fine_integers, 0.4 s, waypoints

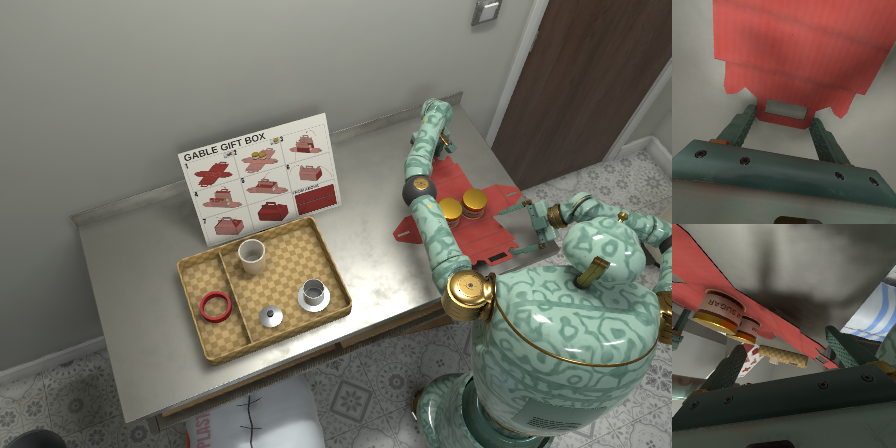R 403 78 68, -8 76 -64, -80 -43 -42, 110. L 687 324 13, 0 0 -100, -49 87 0, 75. Base. Camera -518 517 1561, 51 4 -86, 11 -99 2
40346,7773,6843,-21001,10129,5687,11000,68699,32426,1303,-8000,30364,4,7542,0,0,0

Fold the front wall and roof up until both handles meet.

42937,9305,11092,-20381,11217,5794,11000,67866,31949,6306,-7995,30279,-43,7257,-2,-3,0
